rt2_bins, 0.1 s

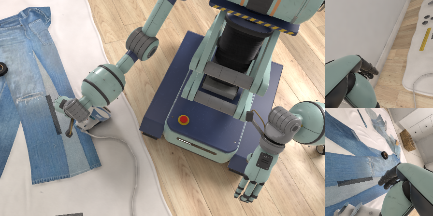R 444 -499 249, -34 7 -94, -9 -99 -4, 88, tips 15 -5 124, 21 98 126, 4 98 125, -12 99 122. L 511 152 474, 0 0 -100, -100 0 0, 96, tips 15 12 123, 21 -106 124, 4 -106 125, -13 -107 122. Camera 886 -38 1347, -49 -12 -87, -38 92 9

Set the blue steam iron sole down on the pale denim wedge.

0 123 127 119 128 128 127 22 128 128 128 128 128 128 128 128 128 128 128 128 128 128 128 128 128 128 0 128 128 128 128 128 128 128 128 128 128 128 128
